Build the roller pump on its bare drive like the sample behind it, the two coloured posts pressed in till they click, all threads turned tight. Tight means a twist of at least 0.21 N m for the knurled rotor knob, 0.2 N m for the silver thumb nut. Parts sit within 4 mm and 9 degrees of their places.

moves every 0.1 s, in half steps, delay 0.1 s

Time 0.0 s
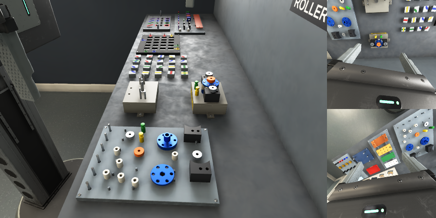C538 R458533282500600500531500595110e396456273 L521532412500600500531500595110e474458455

hold
B499500505
B495500518
L500500502 B491500536
R501498506 L498498508 B487499553
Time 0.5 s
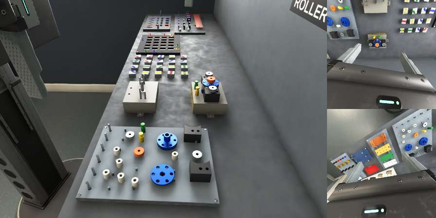C538 R460533285500600500528500596110e397456273 L520532416500600500528500596110e472458457

B485499563
R500496508 L498500510 B483499568
R499498504 B483499567
B485499561
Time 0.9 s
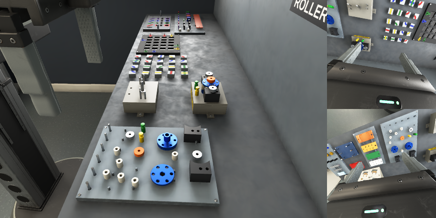C538 R473533304500600500512500599110e414456283 L510532444500600500512500599110e456458477

B488499549
L501498494 B492500534
R501502494 B496500517
L503500494
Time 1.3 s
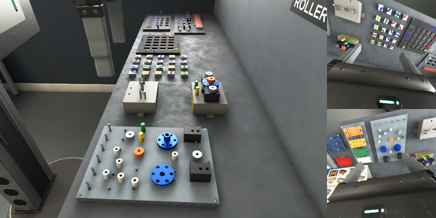C538 R481533324500600500496500600110e426456293 L496532468500600500497500600110e438458491

R500502492 L503500494
hold
R498500500
hold
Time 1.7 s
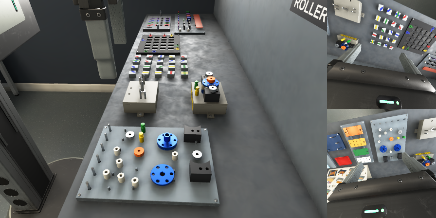C538 R481533323500600500496500600110e426456293 L497532467500600500496500600110e438458491

R499498504
hold
hold
L500500498
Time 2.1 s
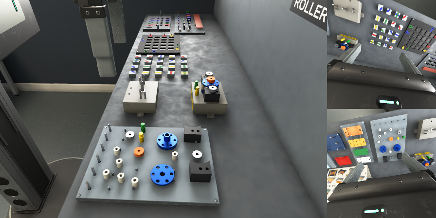C538 R481533324500600500496500600110e426456293 L497532467500600500496500600110e438458491

hold
R500500502
R510502514500492500500
R521506530500480500500
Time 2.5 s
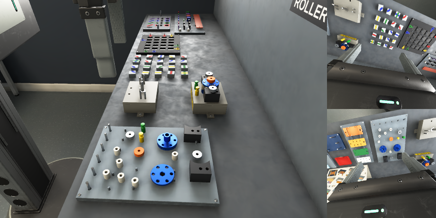C538 R481533324500600500496500600110e426456293 L497532467500600500496500600110e438458491

R536522554500472500500
R549542571500468500460
R553566575500466500460
R549582571500464500460
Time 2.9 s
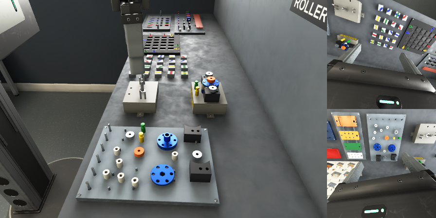C538 R488539334500600500477500597110e433457301 L496532467500600500496500600110e438458491

R542596557500462498460e565560535
R536606548500460498460e564574527
R529612538502460498460e558582517
R524614533502460500470e551580520
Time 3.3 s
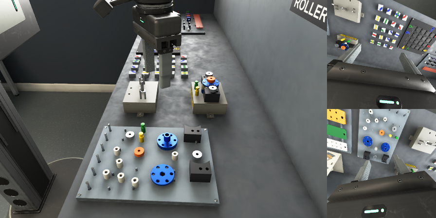C538 R496558346500600500453500588057e446468310 L497532467500600500496500600110e438458491

R519616528500462500500e546584515
R514618523500462498500e540584512
R509616516500464498500e533578510
R506612509500466498500e529584508
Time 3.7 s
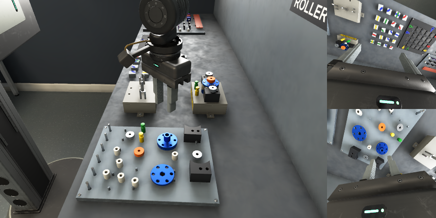C538 R500581351500600500431500573034e456485313 L497532467500600500496500600110e438458491

R505590505500468498500e522572504
R502566502500472500500
R500536500500480500500
R500514502
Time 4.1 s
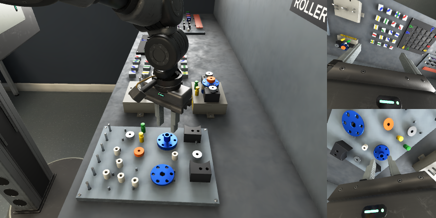C538 R501597352499600500418500557034e460498315 L497532467500600500496500600110e438458491

R500502500
hold
hold
hold
